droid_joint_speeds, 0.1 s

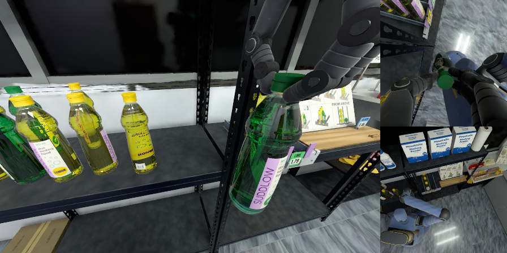R joints 170 29 -103 121 -76 75 -34, 341 -59 320, -3 -1 -100, -80 -60 3, 20, tips 0 -22 176, 15 20 177, -15 22 178. Torso joints 267. Base. Head 14 29. Camera 140 21 350, 85 22 -48, 25 -97 0

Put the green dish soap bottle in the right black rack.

[0.00, 0.00, 0.00, 0.00, 0.00, 0.00, 0.00, 0.97, 0.000, 0.000, 0.000, 0.000, 0.000, 0.000, 0.000, 0.000, 0.000, 0.000, 0.136, -0.270, -0.10, 0.00, 0.00]
